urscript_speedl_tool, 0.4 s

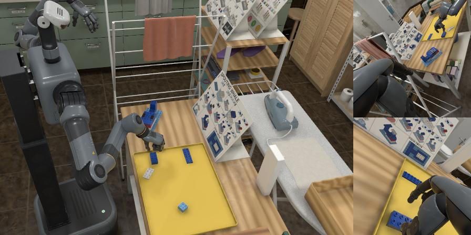R -20 1254 1117, 0 100 1, 100 0 5, 25, tips 16 18 123, 26 75 125, 6 44 75, -13 40 66. L -436 925 1671, 0 100 0, -93 0 38, 96, tips 17 13 122, 29 -106 123, 6 -107 125, -18 -107 121. Base. Camera 2129, 5 68 73, 100 -7 0

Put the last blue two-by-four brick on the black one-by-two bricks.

speedl(in_tool([-0.030, -0.011, 0.025, -0.01, -0.01, 0.09]), a=5) # right
rq_move(188) # right
set_thumb([0.000, 0.000, 0.000]) # right
set_index([0.000, 0.000, 0.000]) # right
set_middle([0.000, 0.000, 0.000]) # right
set_ring([0.000, 0.000, 0.000]) # right
speedl(in_tool([0.000, 0.000, 0.000, 0.00, 0.00, 0.00]), a=5) # left
rq_move(0) # left
set_thumb([0.000, 0.000, 0.000]) # left
set_index([0.000, 0.000, 0.000]) # left
set_middle([0.000, 0.000, 0.000]) # left
set_ring([0.000, 0.000, 0.000]) # left
set_base([0.000, 0.000, 0.000])
